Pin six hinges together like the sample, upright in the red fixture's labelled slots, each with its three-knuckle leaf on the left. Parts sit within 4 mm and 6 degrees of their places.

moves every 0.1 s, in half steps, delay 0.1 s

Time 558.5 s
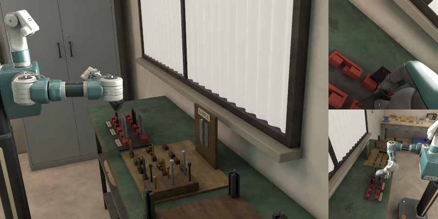C519 R426643691503600500594497533000t515541624i523555625m507555625r489542556l478542551e438594607

hold
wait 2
R497500500499500499500
R499504499
R501508499500502497500
R501510499
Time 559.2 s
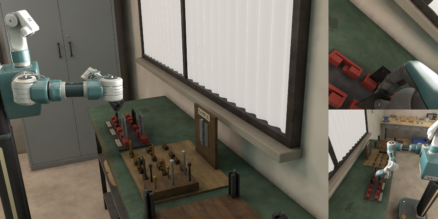C519 R427644690504600500594496533000t515541624i523555625m507555625r489542556l478542551e438594608

R501510499
R501510499
R500510500
R497510500
R496510502
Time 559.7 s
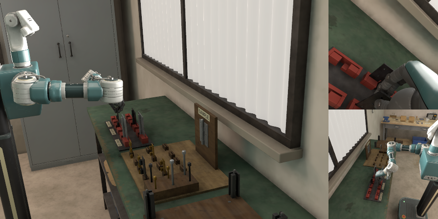C519 R428647690505600500595496532000t515541624i523555625m507555625r489542556l478542551e438596607

R496510502e500500500
R497510503e501496499
R499510501e500500500
R497512500
R497512500
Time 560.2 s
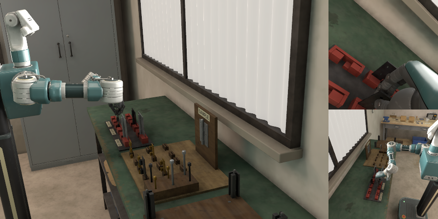C519 R427650690505600500595496532000t515541624i523555625m507555625r489542556l478542551e438596607

R497510500
R499510501
R497512500
R497510500
hold
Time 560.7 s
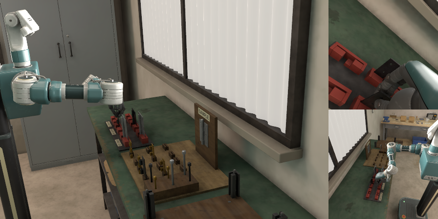C519 R427653690505600500595495532000t515542624i523555625m507555625r489542556l478542551e438598607

R499498501
hold
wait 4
R497500500t502508497i500496498m499496498r500501500
Rt500501500i500499500m500499500r500501500
Rt500499500i500501500m500501500r500499500
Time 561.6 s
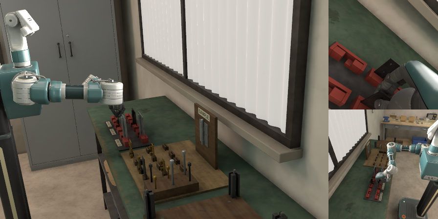C519 R428653690505600500595496532000t516541624i524555625m507555625r490543556l478542551e438598607

Rt500499500i499502500m500502500r500499500
Rt500498500i499502500m500502500
Rt500498500i500503500m500503500
Rt500492500i500507500m500507500r500499502l500499502
Rt500492500i500505500r500499503l500499503
Rm500503500r500499508l501498506
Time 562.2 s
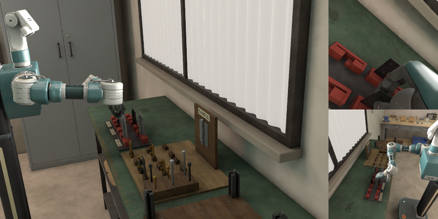C519 R427653690505600500595496532007t515537625i523559626m507559625r490541556l478542551e438598607

Ri500501500l501499504
hold
Rr500500502l500500502
Rr500500502
hold
R497490503l500500501
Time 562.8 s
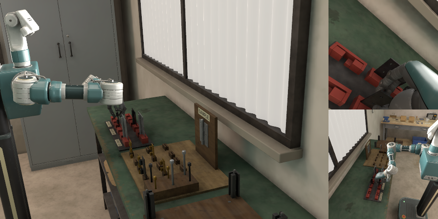C519 R427653690505600500595496532017t515531625i523563625m507563625r490540565l478540558e438598607

R497468503
R499448499l501500501
R501440490
R507442471
R516452441l500499501e509470437
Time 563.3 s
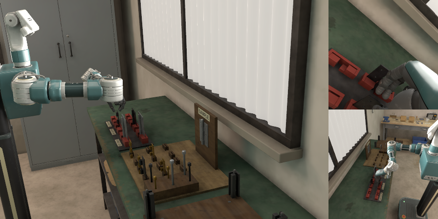C519 R428642689505600500595495532017t515531625i523563625m507562625r490540566l479540559e438594606

R525460411e509470402
R530468394499500501500e504476378
R534476390
R534486390
R534496390499500501500
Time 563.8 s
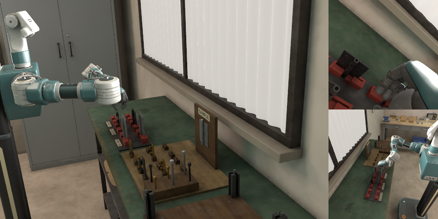C519 R437634661504600500595496532017t515531625i523563625m507562625r490540566l478539560e438588575

R533500388e457496359
R534500390
R534500390499500501500
R534502387
R534500387500500503500
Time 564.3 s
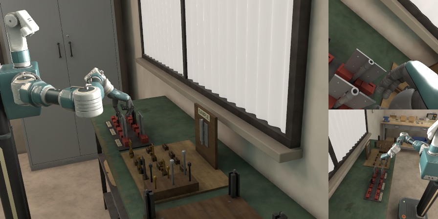C519 R445634635503600500595497532017t515531625i523563625m507562625r490540566l478539560e427588547

R533502388
R534504390
R536504388499500501500
R536504388
R534504387
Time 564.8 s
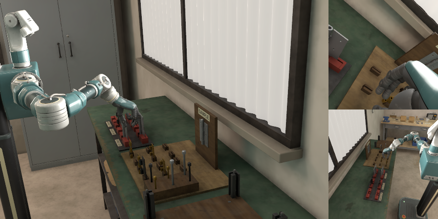C519 R455635606502600500595499532017t515531625i523563625m507562625r490540566l478539560e403588522

R534504387501500501500
R536502388
R536504388499500501500
R534504390
R533504388
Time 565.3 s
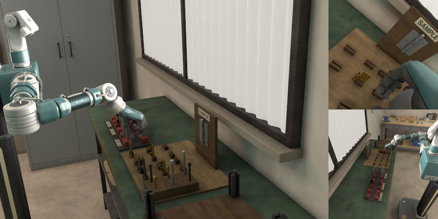C519 R465636574500600500595500533017t515531625i523563625m507562625r490540566l478539560e380586511

R532506393500500500500
R529510401e476502491
R523518423e488504495
R514524453e493502496
R505524480e501500499
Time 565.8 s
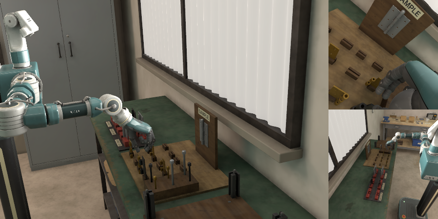C519 R472640551500600500595500533017t515531625i523563625m507562625r490540566l478539560e375586509

R500514494
hold
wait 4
R496498504
hold
R497498503
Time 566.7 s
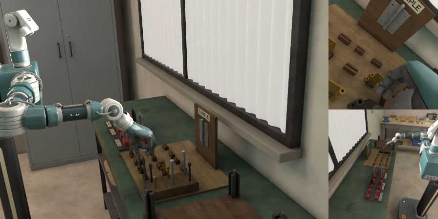C519 R473642551500600500595500533017t515531625i523563625m507562625r490540566l478539560e375586509

hold
hold
R499520501
R499542501
R499548501
R499538501
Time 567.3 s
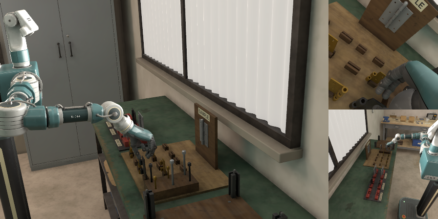C519 R473646551500600500594500533017t515531625i523563625m507562625r490540566l478539560e375586509

R496522502
hold
R497498503500498500500
Rt500504500i501497500m499497500
R499498501t500506500i501495500m499495500
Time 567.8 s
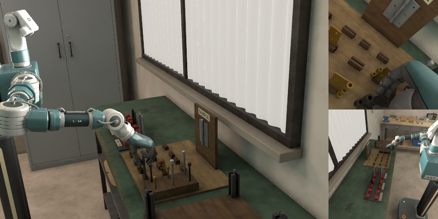C519 R473652551500600500594500533017t515531625i523563625m507562625r490540566l478539560e376586509

Ri500495500m500495500
Rt500506500i500494500m500495500
Rt500505500i500494500m500495500
Rt500505500i500494500m500495500
Rt500505500i500495500m500495500
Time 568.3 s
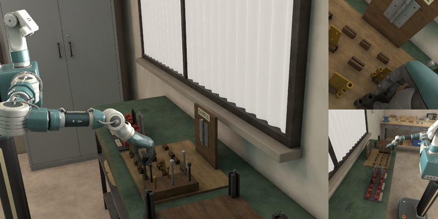C519 R473652551500600500594500533001t515539625i524555626m506555626r490540566l478539560e376586509

Rt500507498i499497499m500498499l501500499
Rt501513495i498496497m500497497r500500497l501500498
Rt501517493i498494496m499495496l501500497
Rt501515494m499494496r500500497
R497494503i498491497m499492496r500500497l501500497
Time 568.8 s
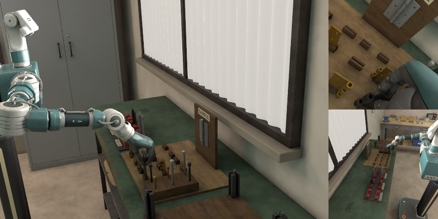C519 R473652551500600500594500533000t515541624i524555625m506555625r490540563l479539557e376586509

R497478503r500500497
R499460501t502514495m500492497l501501498
R499454501r500500497l500500498
R497462500
R497476500t502515494r500501497l500500498
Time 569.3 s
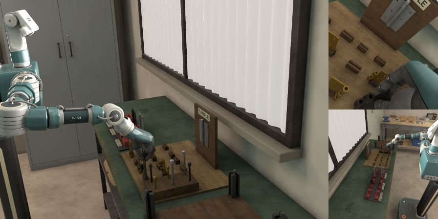C519 R473645551500600500594500533000t515541625i524554626m507554625r490540560l479539554e375586509

hold
hold
Rr500501499l500501499
R497494503
R497474503
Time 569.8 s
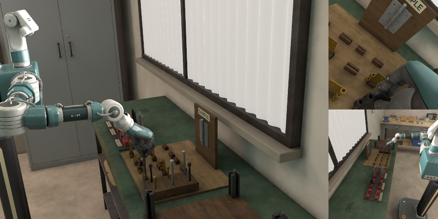C519 R473643551500600500594500533000t515541624i524554626m507554625r490541557l479540552e375586509

R496450504r499501499l500501499
R493440513
R490442526
R485456546
R478468564
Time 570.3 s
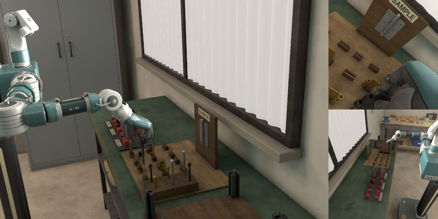C519 R472631554500600500594500533000t515541624i524554626m507554625r490542556l478541551e375586509

R472478583
R467480595
R464480603
R464480606500502500500
R464480606
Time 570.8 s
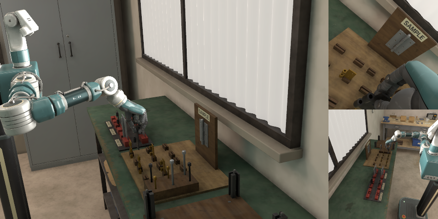C519 R465626574500600500594500533000t515541624i524554626m507554625r490542556l478541551e381586511

R464480606501500499500
R463478607e566496532
R463480607
R464480609
R463480607500500500500
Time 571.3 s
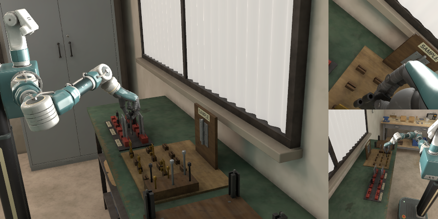C519 R455621604501600500594499533000t515541624i524554626m507554625r490542556l478541551e402586521

R463480607
R463482607
R463486607500500497500
R463490607
R463496607e563450600
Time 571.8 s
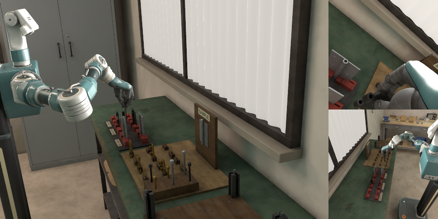C519 R447617631502600500595498533000t515541624i524554626m507554625r490542556l478541551e425585544

R463498607e553444607
R463496605e546462612
R463500602
R469498589
R474502572
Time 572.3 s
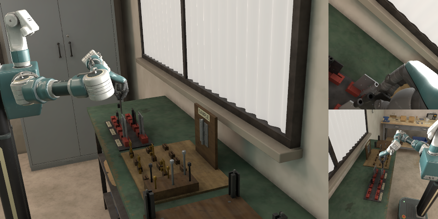C519 R439617656502600500595498533000t515541624i524554626m507554625r490542556l478541551e436577567

R481510550501500499500
R486528536
R488554530
R488576533e506536535
R487586532
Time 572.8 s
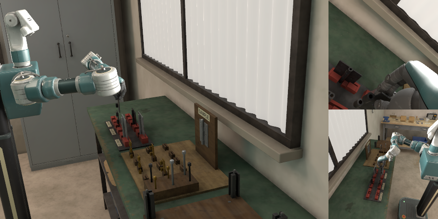C519 R434625669502600500595498532000t515541624i524554626m507554625r490542556l478541551e439582585

R490578526
R492560517t502515495i499493498m499492496r500501499l500501500
R495542509
R497524503
R497514500
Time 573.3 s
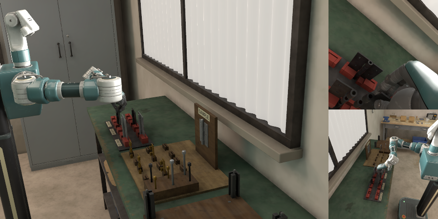C519 R433641674502600500595498532000t516540625i524554626m507554625r490543556l478542551e440589589

R499506501
R497504503
hold
R497500500
R497500500
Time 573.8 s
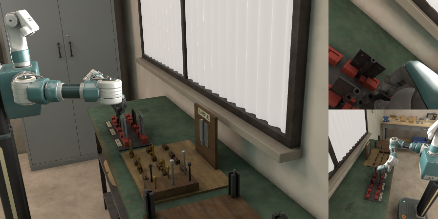C519 R433643674502600500595498533000t516541625i524554626m507554625r490543556l478542551e440591589

hold
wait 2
R497500503501500499500
R495502506503498497500
R493502510506498497500
R495504509
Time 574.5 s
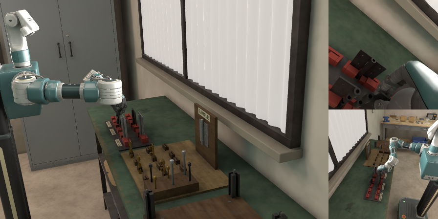C519 R432644675503600502594497533000t516541625i524554626m507554625r490543556l478542551e440592589

R499508504
R500512503e501502496
R500510503e501502496
R499510501e500500500
R497498500e500502497
